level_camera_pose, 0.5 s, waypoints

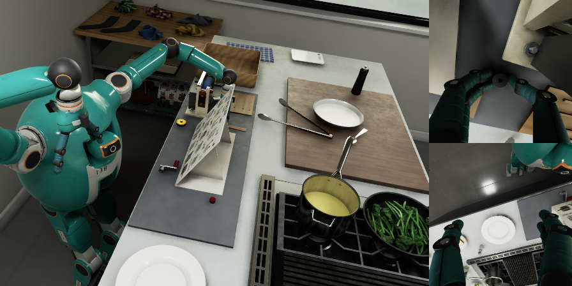R -297 673 761, 0 100 0, 43 0 90, 126, tips 0 -75 146, 12 74 147, -12 74 147. L 153 1049 1519, 0 100 -1, -8 1 100, 25, tips 0 22 145, 12 -22 147, -12 -19 147. Base. Camera 1078, 6 62 78, 99 -10 0
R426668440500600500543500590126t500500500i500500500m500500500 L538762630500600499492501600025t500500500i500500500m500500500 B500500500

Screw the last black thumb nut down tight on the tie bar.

L538763630500600499492501600003t500478491i500517494m500516494
